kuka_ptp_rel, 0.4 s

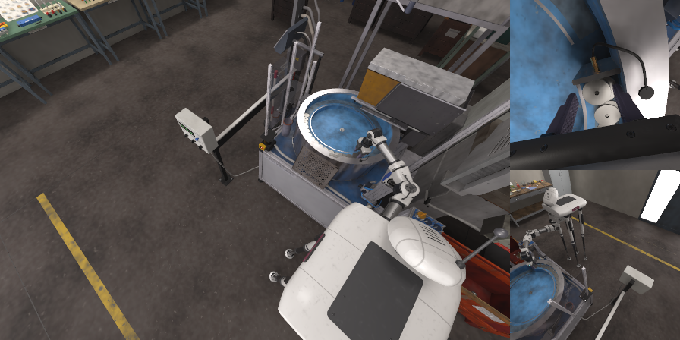R joints 6 102 -91 67 -80 92 -75, 805 295 113, 2 1 -100, -70 -71 -2, 54. Torso joints 658. Base. Camera -214 325 1235, 34 33 -88, 68 -73 -1

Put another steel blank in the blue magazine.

PTP_REL {A1 0.42, A2 -0.29, A3 -0.13, A4 0.81, A5 -0.16, A6 -0.41, A7 0.35}
